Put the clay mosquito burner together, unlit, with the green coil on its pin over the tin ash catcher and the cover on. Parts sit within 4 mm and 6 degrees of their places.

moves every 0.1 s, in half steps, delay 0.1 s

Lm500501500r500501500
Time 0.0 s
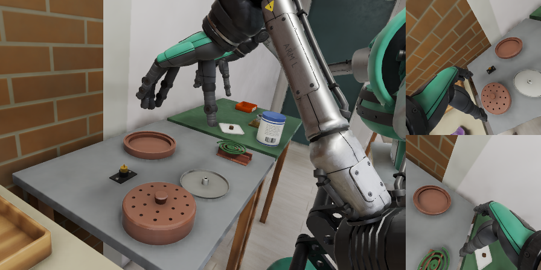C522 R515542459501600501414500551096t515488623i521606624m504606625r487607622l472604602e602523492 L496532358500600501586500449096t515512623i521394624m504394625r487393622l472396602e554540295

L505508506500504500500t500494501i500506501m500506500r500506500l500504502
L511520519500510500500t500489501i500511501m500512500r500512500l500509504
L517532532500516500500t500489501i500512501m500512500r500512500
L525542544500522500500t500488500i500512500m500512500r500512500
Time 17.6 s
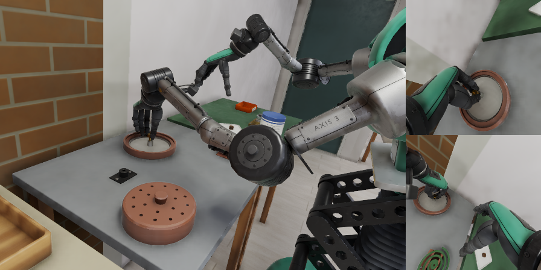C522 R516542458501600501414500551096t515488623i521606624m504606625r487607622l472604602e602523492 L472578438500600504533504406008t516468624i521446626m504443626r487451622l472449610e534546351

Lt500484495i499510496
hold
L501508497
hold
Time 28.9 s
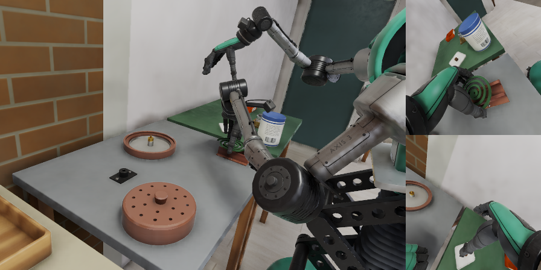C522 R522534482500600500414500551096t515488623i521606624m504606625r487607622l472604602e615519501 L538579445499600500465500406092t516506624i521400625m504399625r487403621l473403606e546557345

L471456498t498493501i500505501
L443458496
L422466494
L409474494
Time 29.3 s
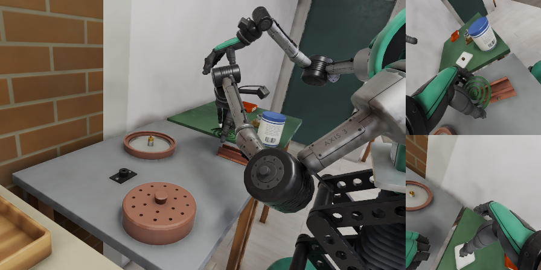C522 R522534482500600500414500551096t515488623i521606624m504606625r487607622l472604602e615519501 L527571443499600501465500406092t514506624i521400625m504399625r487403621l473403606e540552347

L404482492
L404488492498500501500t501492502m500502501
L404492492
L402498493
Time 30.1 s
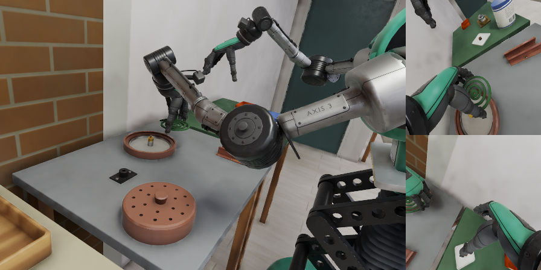C522 R522534482500600500414500551096t515488623i521606624m504606625r487607622l472604602e615519501 L485569439501600500465500406092t515506625i521400625m504399626r487403621l473403606e528536357

L427524494
L452524496
L475522498
L488516499
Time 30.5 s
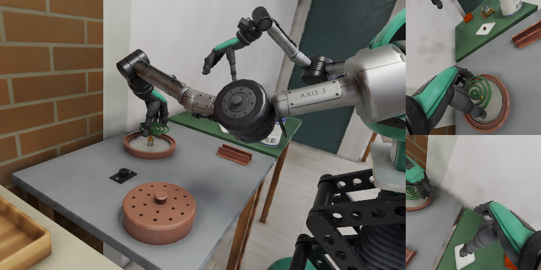C522 R522534482500600500414500551096t515488623i521606624m504606625r487607622l472604602e615519501 L473574438500600500465500406092t515506625i521400625m504399626r487403621l473403606e525530363

L496510500
L497504499
hold
hold
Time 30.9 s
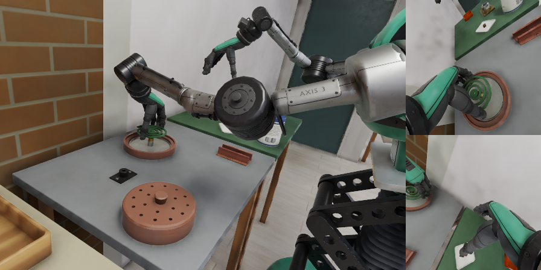C522 R522534482500600500414500551096t515488623i521606624m504606625r487607622l472604602e615519501 L473576438500600500465500406092t515506625i521400625m504399626r487403621l473403606e525529364

hold
L503504501
L503508501503502501500
L503510501
L502508499
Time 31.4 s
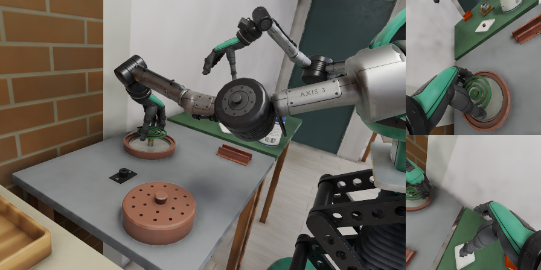C522 R522534482500600500414500551096t515488623i521606624m504606625r487607622l472604602e615519501 L473577438499600501464501407092t515506625i521400625m504399626r487403621l473403606e525530363

L502508499
L500508500
L500510500
L500510500
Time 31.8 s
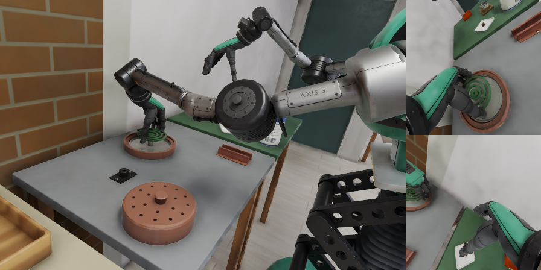C522 R522534482500600500414500551096t515488623i521606624m504606625r487607622l472604602e615519501 L473579438499600501464501407092t515506625i521400625m504399626r487403621l473403606e526530364

L499510498
L500506500
hold
hold
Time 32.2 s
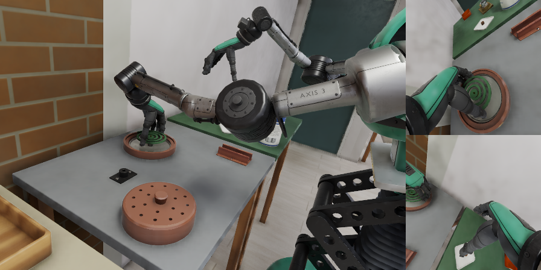C522 R522534482500600500414500551096t515488623i521606624m504606625r487607622l472604602e615519501 L473581438499600501464501407092t515506625i521400625m504399626r487403621l473403606e526531364

hold
L499498498t500496501i500502501m500501500
L499496498t500501500i500501500m500501500r500501500
Li500499500m500499500r500499500l500499500
L502492499t500501500i500498500m500498500r500498500
L502484499t500501500i500497500m500497500r500496500l501500500
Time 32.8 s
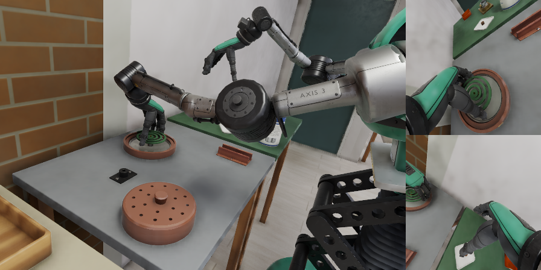C522 R522534482500600500414500551096t515488623i521606624m504606625r487607622l472604602e615519501 L473580438499600501464501407095t515508624i521399625m504398626r487403621l472402606e526531364

L500478500t500502499i500498499m500497500r500496500l500497499
L500468500t500503499i500497499m500497500r500494500l500496498
L500462500r500494500l499494497
L500474500t500502500l499494497
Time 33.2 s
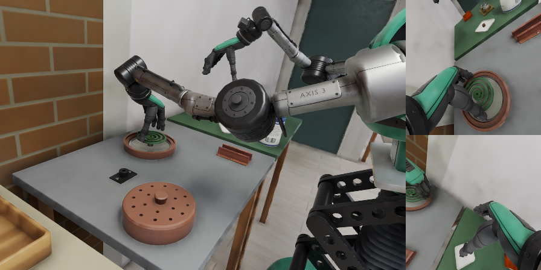C522 R522534482500600500414500551096t515488623i521606624m504606625r487607622l472604602e615519501 L473575438499600501464501407096t515510624i521397625m504395626r487397622l473400604e525530363

hold
Ll500498499
hold
L502496499t500495502i500503501m500502500r500503500l500502501
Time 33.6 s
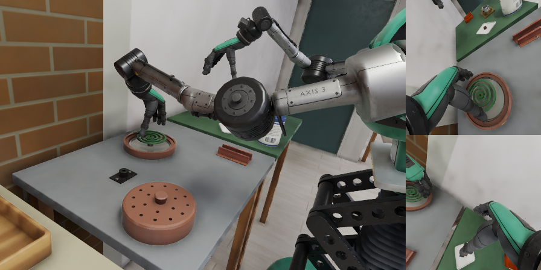C522 R522534482500600500414500551096t515488623i521606624m504606625r487607622l472604602e615519501 L473573438499600501464501407096t515512623i521395624m504394626r487394622l472395602e525529363

L503480492t500489502i500508501m500508500r500509500l500507504
L505466482t500485501i500512501m500511499r500512500l500508504
L508460461i500512500m500511499r500512500
L512460441i500510500m500511500r500512500l501508503
